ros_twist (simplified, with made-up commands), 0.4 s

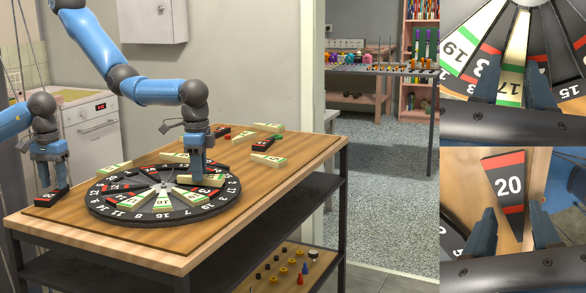R 292 -121 54, 1 0 -100, -97 -22 -1, 42. L 661 56 76, 0 0 -100, -31 95 0, 32. Base. Camera 1437 -1093 569, -50 82 -29, 86 51 -5

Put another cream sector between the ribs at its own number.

right_twist: {linear: {x: -0.001, y: -0.001, z: -0.022}, angular: {x: 0.00, y: 0.00, z: 0.00}}
right_gripper: {position: 0.042}
left_twist: {linear: {x: -0.001, y: 0.001, z: -0.014}, angular: {x: 0.00, y: 0.00, z: 0.00}}
left_gripper: {position: 0.026}
cmd_vel: {linear: {x: 0.000, y: 0.000}, angular: {z: 0.000}}
